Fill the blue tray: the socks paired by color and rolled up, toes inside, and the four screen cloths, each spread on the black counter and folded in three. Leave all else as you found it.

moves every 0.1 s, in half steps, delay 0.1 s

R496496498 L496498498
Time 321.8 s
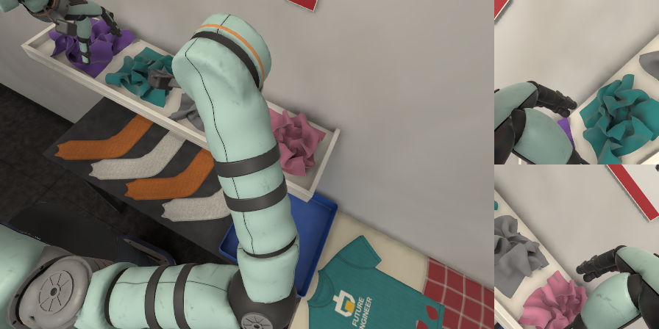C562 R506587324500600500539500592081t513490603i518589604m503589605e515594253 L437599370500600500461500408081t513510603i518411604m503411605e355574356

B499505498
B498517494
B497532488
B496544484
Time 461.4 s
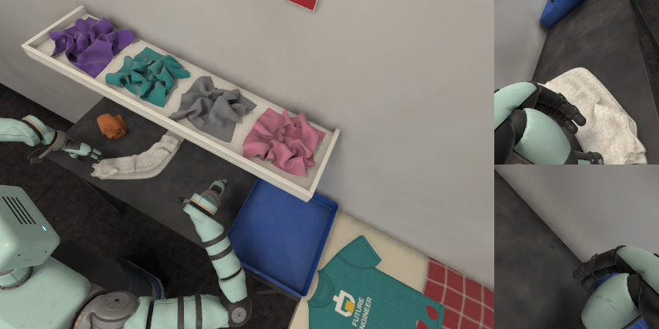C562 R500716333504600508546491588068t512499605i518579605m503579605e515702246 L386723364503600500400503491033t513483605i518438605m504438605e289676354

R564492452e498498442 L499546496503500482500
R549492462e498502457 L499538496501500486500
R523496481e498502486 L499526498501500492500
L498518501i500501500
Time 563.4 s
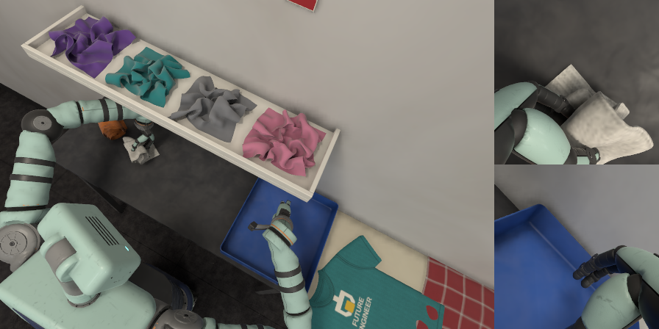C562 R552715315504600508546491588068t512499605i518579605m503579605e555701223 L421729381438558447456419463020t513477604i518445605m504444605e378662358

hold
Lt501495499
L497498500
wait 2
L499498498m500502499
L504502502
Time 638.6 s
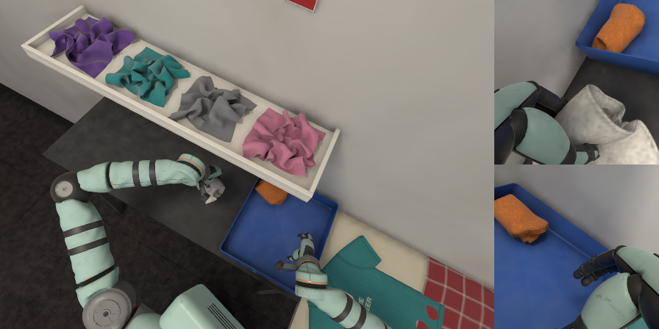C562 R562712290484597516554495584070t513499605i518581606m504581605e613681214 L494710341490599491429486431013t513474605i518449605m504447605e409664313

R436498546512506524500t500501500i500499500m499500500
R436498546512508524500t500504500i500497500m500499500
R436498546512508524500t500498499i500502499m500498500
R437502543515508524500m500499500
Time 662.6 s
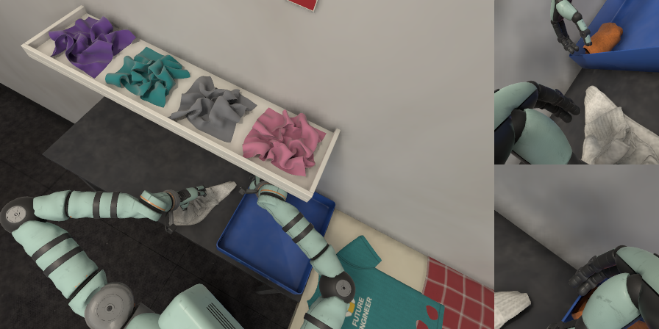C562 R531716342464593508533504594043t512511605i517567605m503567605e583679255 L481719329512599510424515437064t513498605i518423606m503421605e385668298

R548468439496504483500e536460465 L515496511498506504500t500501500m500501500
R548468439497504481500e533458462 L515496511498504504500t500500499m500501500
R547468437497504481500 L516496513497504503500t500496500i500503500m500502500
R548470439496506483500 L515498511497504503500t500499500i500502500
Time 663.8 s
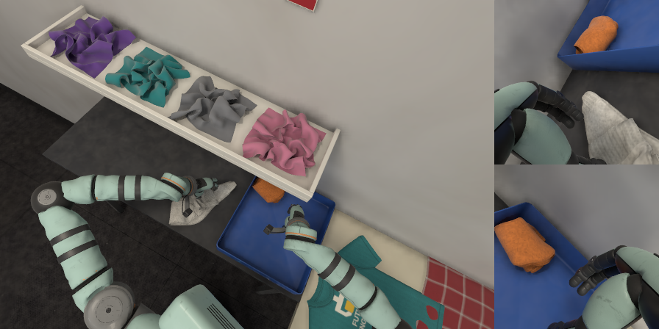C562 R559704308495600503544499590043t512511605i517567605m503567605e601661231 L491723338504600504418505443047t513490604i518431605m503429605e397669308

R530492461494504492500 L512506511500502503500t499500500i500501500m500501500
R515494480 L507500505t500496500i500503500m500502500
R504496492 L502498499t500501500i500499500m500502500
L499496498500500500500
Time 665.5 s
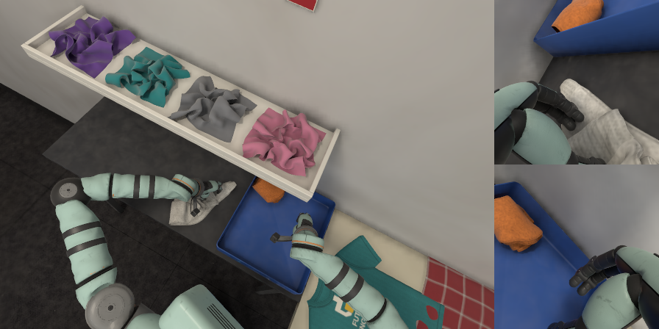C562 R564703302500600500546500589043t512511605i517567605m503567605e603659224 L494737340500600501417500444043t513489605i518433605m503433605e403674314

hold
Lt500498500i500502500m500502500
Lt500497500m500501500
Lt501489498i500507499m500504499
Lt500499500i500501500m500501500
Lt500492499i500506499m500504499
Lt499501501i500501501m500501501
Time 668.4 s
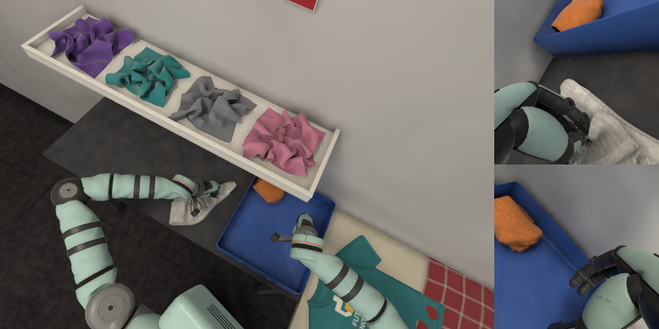C562 R564703302500600500546500589043t512511605i517567605m503567605e603659224 L494737340500600501417501443000t513457600i521459603m503454603e403674314

hold
Li496512493m501507497
Li497512493m501509496
L505488503503500497500t504484491i497512493
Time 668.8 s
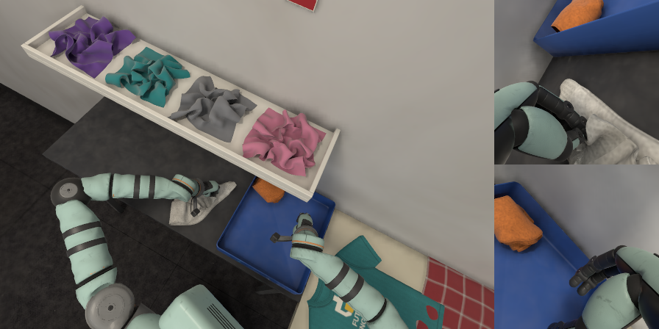C562 R564703302500600500546500589043t512511605i517567605m503567605e603659224 L494737340500600501417501443000t512455599i518461603m503453604e403674314

L513480510505500493500
L517476511506500492500
L517476511508500491500
L522484513505500491500i498512493
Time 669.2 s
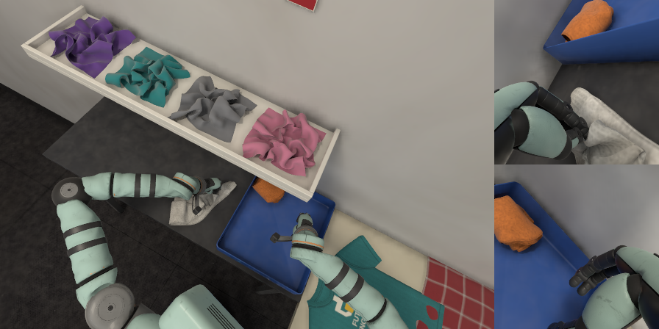C562 R564703302500600500546500589043t512511605i517567605m503567605e603659224 L497733343506600505418508444000t511454599i518461603m503453605e404674314

L524494516505498493500
L527498517503498495500
L527498517503498495500
L524498516505498496500
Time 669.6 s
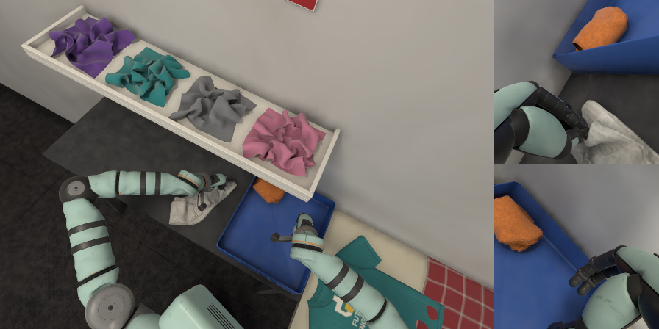C562 R564703302500600500546500589043t512511605i517567605m503567605e603659224 L503732348510599507419512443000t511454599i518461603m503453605e408676316

L524498516505498496500
L524498516503496495500e525506511
L525498518503496495500e527506511
L517498511505498496500
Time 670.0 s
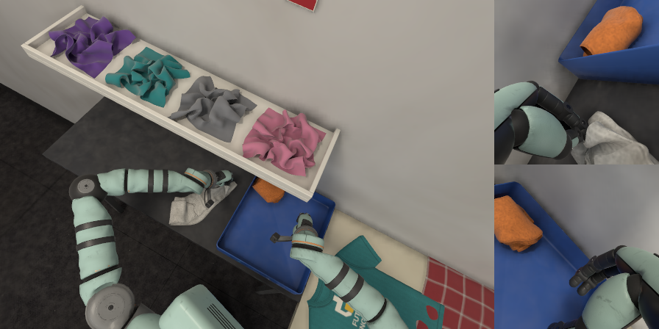C562 R564703302500600500546500589043t512511605i517567605m503567605e603659224 L508733351513599509420516442000t511454599i518463602m503453605e412677318

hold
hold
hold
hold
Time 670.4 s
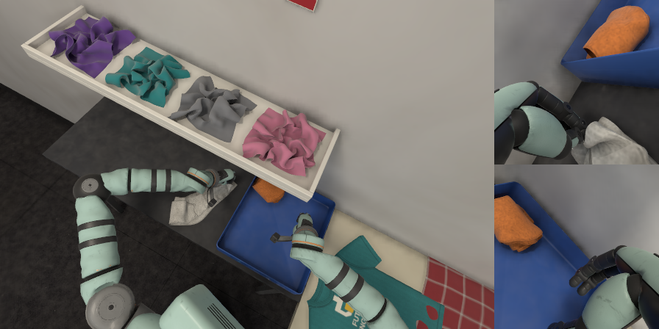C562 R564703302500600500546500589043t512511605i517567605m503567605e603659224 L510733353514598511421518441000t511454599i518463602m503453605e414678319

L504500502
L511504507
L512506508
L512506505
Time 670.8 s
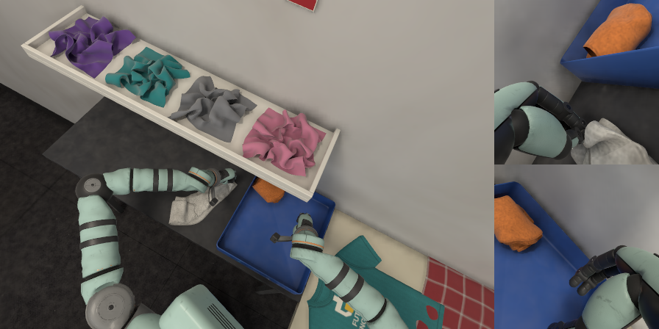C562 R564703302500600500546500589043t512511605i517567605m503567605e603659224 L511734354514598511421518441000t511454599i518463602m503453605e415678319

L508502504
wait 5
Li498510494
Lt504492495i499506497m501507497
L499494498t502506502i500496501m501501499
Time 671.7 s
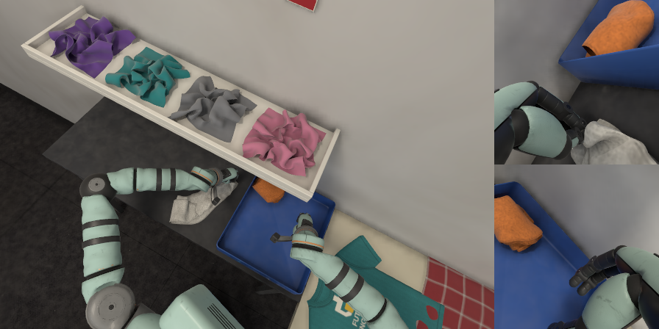C562 R564703302500600500546500589043t512511605i517567605m503567605e603659224 L513735355514598511421518441000t511454599i518463602m503453605e417679320

Lt502518505i500487503m500496500
L500496497t501521505i500485503m500495500
Lt502524506i500482504m500495501
Lt503528507i500480505m501497500
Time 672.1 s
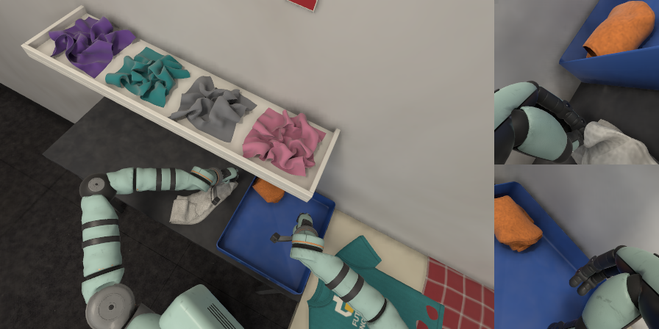C562 R564703302500600500546500589043t512511605i517567605m503567605e603659224 L513734355514598511421518441000t510455598i518461601m503448605e417679320

Lt505531507i499477506
Lt507535507i499474506
Lt509541504i498467503m500494499
Lt501509500i500493500m500495500
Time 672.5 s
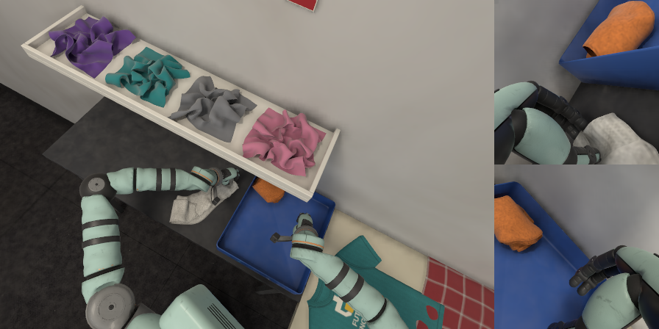C562 R564703302500600500546500589043t512511605i517567605m503567605e603659224 L513734355514598511421518441034t515487605i516436606m504445605e417679320

Lt498495499i501503499
Lt497488500i502509500
Lt498491499
Lt499495500i500503500
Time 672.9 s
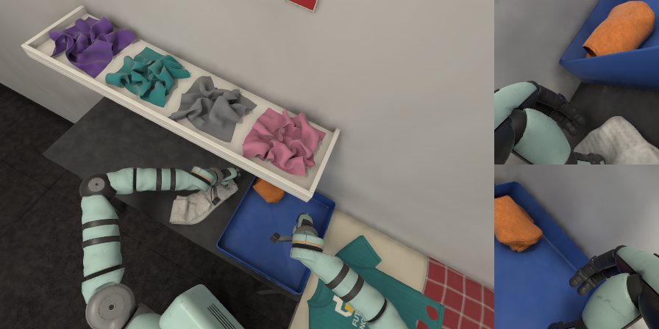C562 R564703302500600500546500589043t512511605i517567605m503567605e603659224 L513734355514598511421518441031t513484605i518439606m504441605e417679320

hold
Lt500502500i500498500m500496500
L499494498t500506500i500494500m500493500
hold
hold
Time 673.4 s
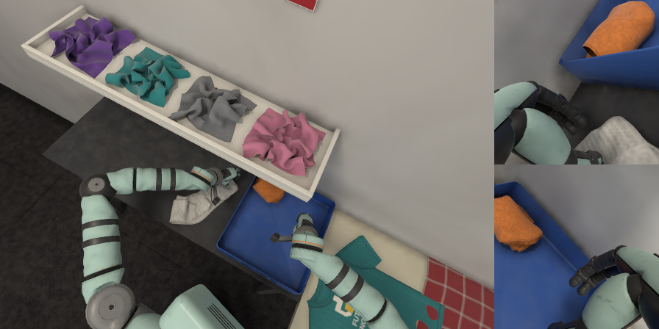C562 R564703302500600500546500589043t512511605i517567605m503567605e603659224 L513734355514598511421518441032t513483605i518439606m504438605e417679320

hold
hold
L499494496t500501500i500499500m500499500
L496478495500502500500t500502500i500498500m500498500
L493458495500504500500i500499500m500499500
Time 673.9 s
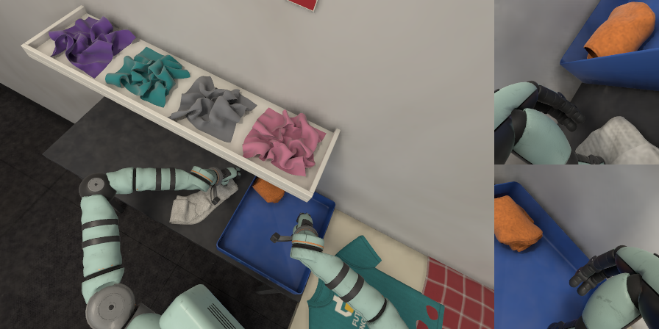C562 R564703302500600500546500589043t512511605i517567605m503567605e603659224 L513733355514598511421518442040t513487605i518434606m504434605e417679320

L491448495500504500500t500503500i500497500m500497500
L488448492500506500500t500502500i500498500m500499500
L472462485500510500500t500504500i500496500m500496500
L455476475500516500500t500502500i500499500m500499500
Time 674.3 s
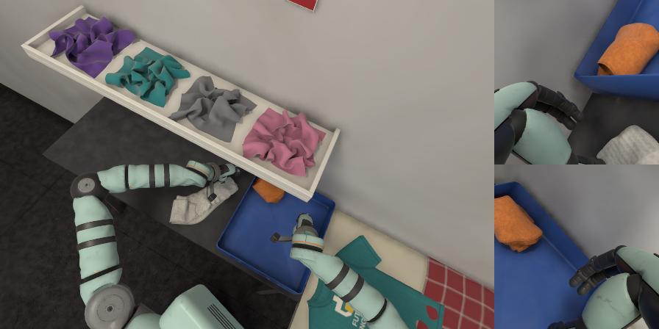C562 R564703302500600500546500589043t512511605i517567605m503567605e603659224 L510723354515598511418518445045t512489605i518432606m504432605e414674318

L445482468499520498500t500505500i500496500m500495500
L443484467500522497500t500502500i500498500m500498500
L445484468502520499500t500505500i500495500m500495500
L446484467500520500500t500502500i500497500m500498500
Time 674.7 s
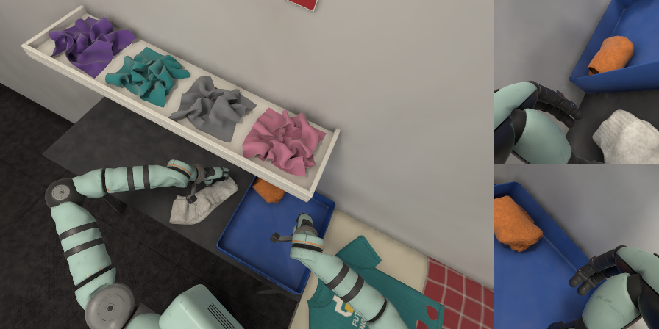C562 R564703302500600500546500589043t512511605i517567605m503567605e603659224 L498720347517598509411520458052t512493605i518429606m504428605e402672312

L446484467499520498500t500505500i500495500m500495500
L445486468499520498500t500503500i500498500m500498500
L445486468500522500500t500505500i500495500m500495500
L446484467500522500500i500497500m500497500
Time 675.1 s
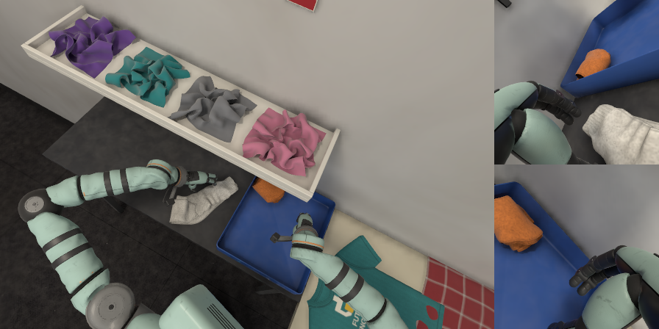C562 R564703302500600500546500589043t512511605i517567605m503567605e603659224 L486717341520598507406521472060t512497605i518424606m504424605e390671304

L446488467499518498500t500505500i500495500m500495500
L445496468497516497500
L445498465497518497500t500504500i500496500m500496500
L445498465500518497500m500497500
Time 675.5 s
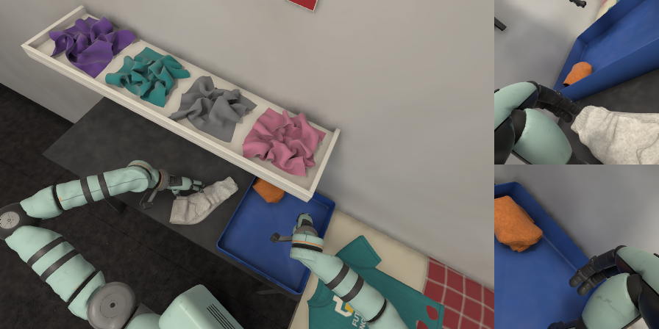C562 R564703302500600500546500589043t512511605i517567605m503567605e603659225 L473715333523597504404523487071t512503605i518418606m504419605e379668291

L443498467500516497500t500503500i500497500m500496500
L443498467499516498500t500503500i500497500
L443498467499516498500t500503500m500497500e478500458
L447498468499516498500e479508463
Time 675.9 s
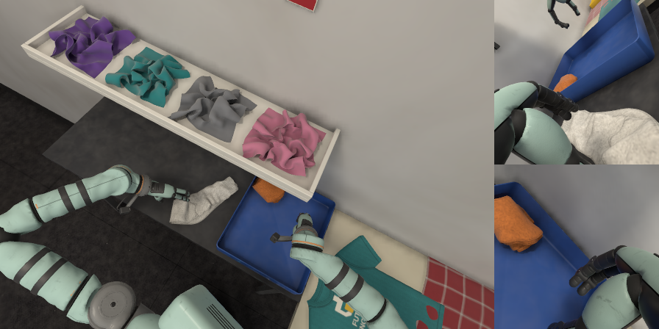C562 R564703302500600500546500589043t512511605i517567605m503567605e603659225 L462715326525597502403525497078t512506605i518415606m504416605e374666282

L466500479499512498500
hold
hold
hold
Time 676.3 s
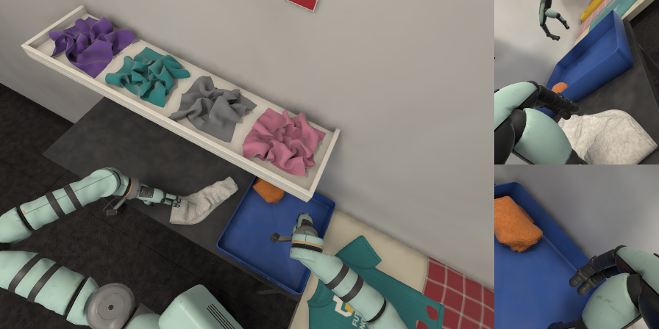C562 R564703302500600500546500589043t512511605i517567605m503567605e603659225 L456716323526596500404526503080t512507604i518416606m504414605e371667276

L514514498501498507500i500498499m500499500
L530532501502498514500
L535540502500498516500
L535540502500498516500t501501500
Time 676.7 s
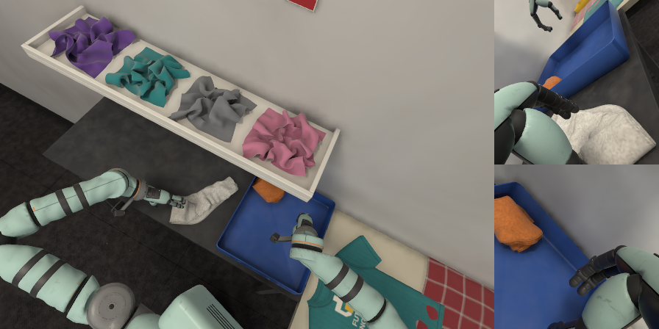C562 R564703302500600500546500589043t512511605i517567605m503567605e603659225 L460721324520598500402520502080t512507604i518417606m504414605e373667280

L535540502501498517500i500496499
L533538501501498517500
L520534499i500497499
L506530498t500499501
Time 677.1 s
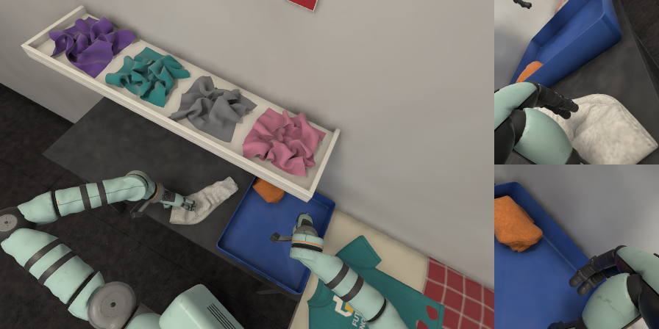C562 R564703302500600500546500589043t512511605i517567605m503567605e603659225 L467731325508600500400508501081t513508604i518414605m504413605e379669291

L497528497
L497524497
L500514497
hold
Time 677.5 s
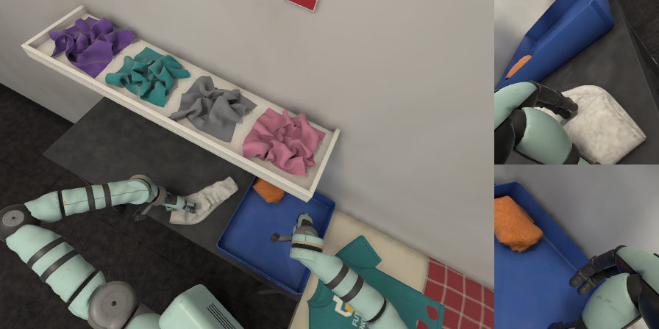C562 R564703302500600500546500589043t512511605i517567605m503567605e603659225 L467737325508600500400508501081t513507604i518414605m504413605e380671293

hold
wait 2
Lt500499500i500503500m500502500
L499498498500500497500t500494500i500506500m500505500
L499496498499500496500t500492501
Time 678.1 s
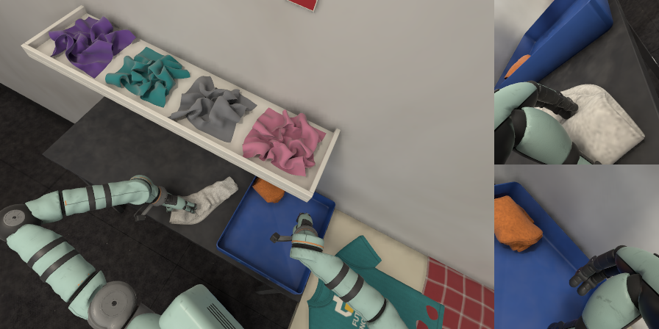C562 R564703302500600500546500589043t512511605i517567605m503567605e603659225 L467737325509600501400509501077t513506605i518417605m504415605e380671293

L500496497499500496500t499490500i500505500m500507500
L500496497502500496500t499493499i500505500m500506500
L500496497502500496500t499497499i500508500m500507500
L500496497499500496500t500497500i500505500m500510500
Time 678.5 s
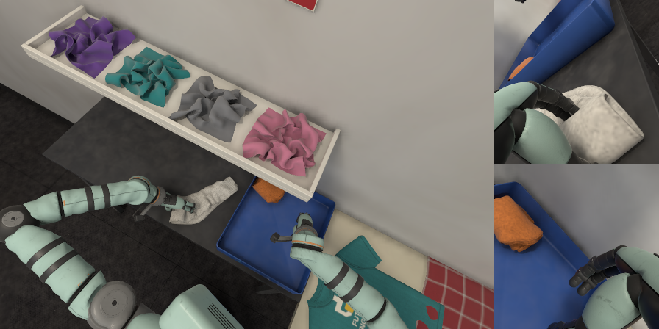C562 R564703302500600500546500589043t512511605i517567605m503567605e603659225 L467737325512599501401512501060t512496605i517424605m504423605e379671292

L499498498499500496500t500496500i500507500m500507500
L499496498502500496500t500495500i500505500m500505500
L500496497502500496500t500493500i500507500m500505500
L502498499500500494500t500490500m500505500
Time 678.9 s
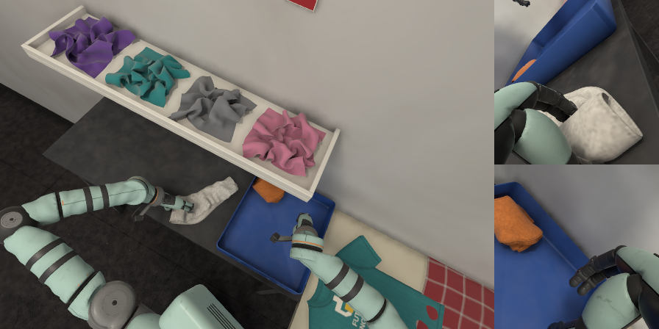C562 R564703302500600500546500589043t512511605i517567605m503567605e603659225 L467737325515599501401515501050t513492605i517430605m504429605e379671292

L500498497499500496500t500489500i500507500m500507500
L500496497499500496500t500490500
L500496497500500494500t500496500i500507500m500507500
L500496497500500494500t500497500
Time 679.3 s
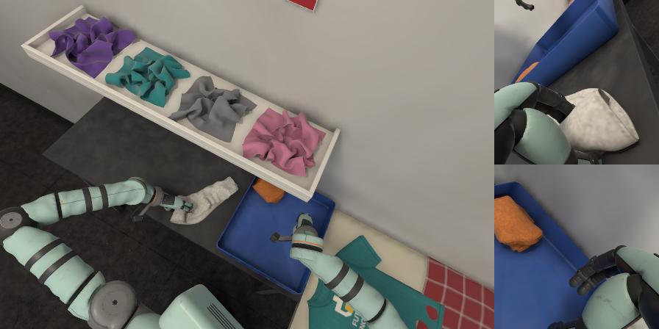C562 R564703302500600500546500589043t512511605i517567605m503567605e603659225 L467737325519598501402519501031t513481605i517438605m504437605e379670291

L500496497500500494500t500494500i500507500m500507500
L500496497500500494500t500496500m500506500
L500496497500500494500t500495500i500505500m500506500
Lt500495500i500505500m500506500
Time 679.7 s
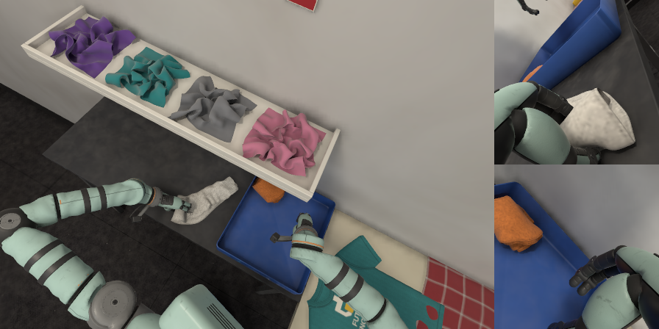C562 R564703302500600500546500589043t512511605i517567605m503567605e603659225 L467737324523597501403523501021t513478605i517444605m504444606e378670291

Li500505500
Lt500498499i500502499m500502499
Lt501493498i500505499m500504499
Lt501492498i500505499
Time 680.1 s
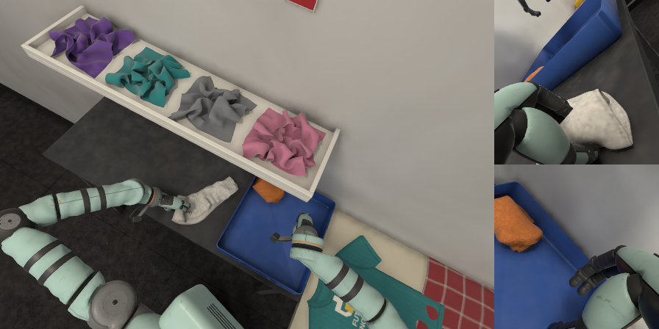C562 R564703302500600500546500589043t512511605i517567605m503567605e603659225 L467737324524597501403523501013t513474604i517448605m504448605e378670290

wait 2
Lm500502499
Lt500497499
L502496499500500503500t500498499i500502499
L503490497499500514500t500499500i500501500
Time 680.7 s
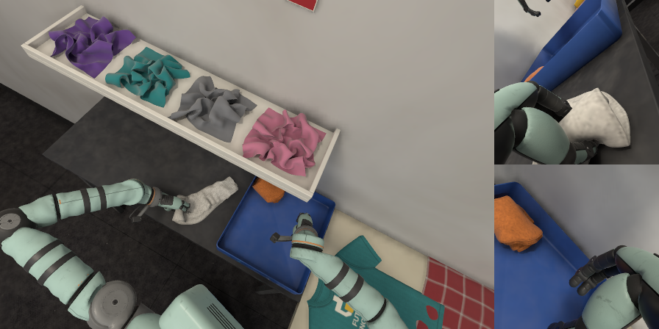C562 R564703302500600500546500589043t512511605i517567605m503567605e603659225 L467737324523597501403523501009t513471604i517450605m504450605e378670290

L505484496499498524500t500499500m500501500
L506480498499494527500
L506480498500494528500
L507480499500494528500
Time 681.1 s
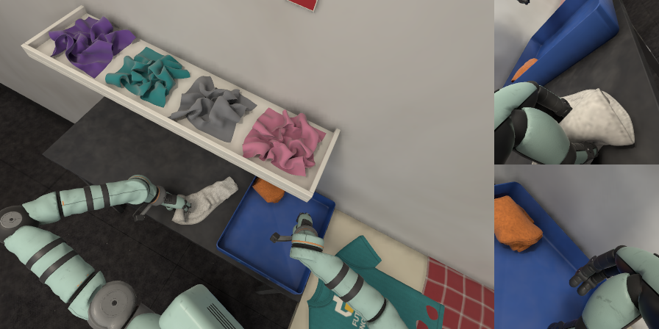C562 R564703302500600500546500589043t512511605i517567605m503567605e603659225 L468734324506600500400506498010t513473604i517450605m504450605e381670294

L507482499500494528500
L509486498499496530500t500499500
L510488497499496530500e541496539
L512490498499494530500
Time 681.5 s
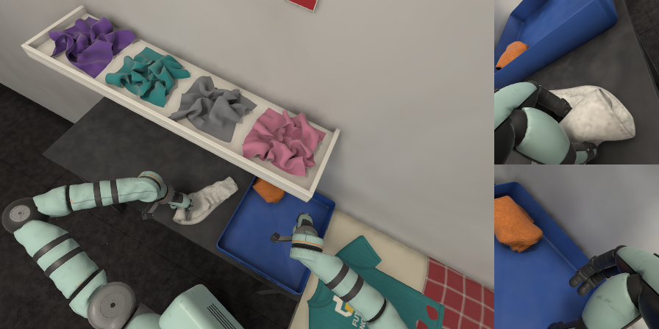C562 R564703302500600500546500589043t512511605i517567605m503567605e603659225 L469731325484599499401484495010t513473604i517450605m504450605e387670300

L512490498497494531500
L512492498497496531500
L510492497497496531500
L510490497499496530500
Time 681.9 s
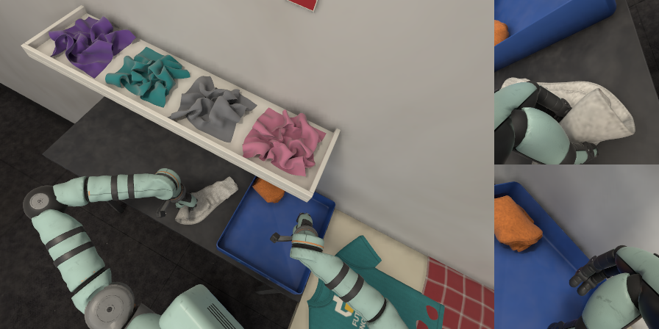C562 R564703302500600500546500589043t512511605i517567605m503567605e603659225 L470730325464593497407464492010t513473605i517451605m504450605e394669307

L512492498500496531500
L512498498497496534500
L512502498496496535500
L512504498497496534500
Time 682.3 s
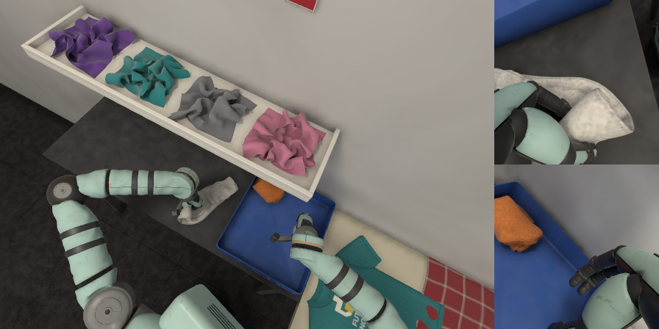C562 R564703302500600500546500589043t512511605i517567605m503567605e603659225 L472729325443582493419443490010t513473605i517451605m504450605e406668313

L512504498497496534500
L512504498496496535500
L510504499497494531500
L510506499499496517500
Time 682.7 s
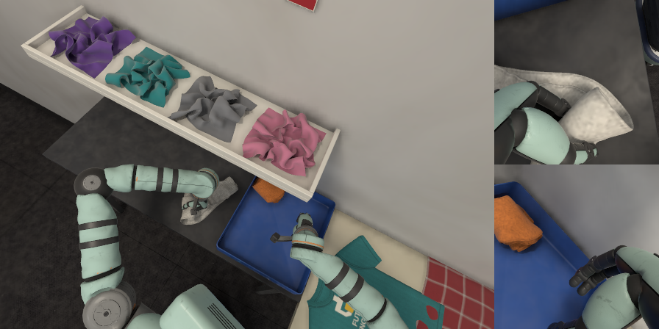C562 R564703302500600500546500589043t512511605i517567605m503567605e603659225 L474730325422561488440421490010t513473605i517451605m504450605e425666319

L510508497500498506500
L510510497500498500500
L509510498
hold
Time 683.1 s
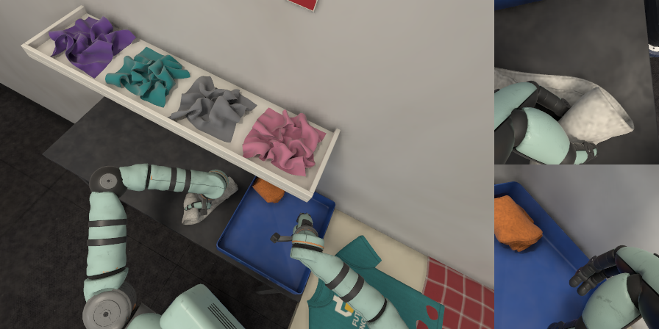C562 R564703302500600500546500589043t512511605i517567605m503567605e603659224 L476733324419557486444418489010t513473605i517451605m504450605e429667320

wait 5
L499496498
hold
hold
L499496498500500497500
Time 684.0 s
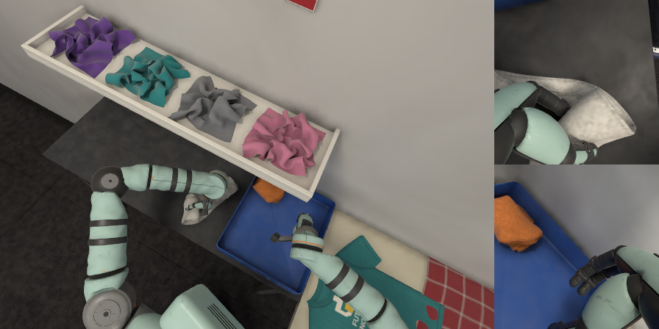C562 R564703302500600500546500589043t512511605i517567605m503567605e603659224 L476733325419557486444418489010t513473605i517451605m504450605e429667320

L500496497503500485500t500499500i500499500
L502496499505500472500t500501500i500498500m500499500
L502494499507500468500t500503500i500495500m500495500
L500494497506500466500t500502500i500497500m500497500
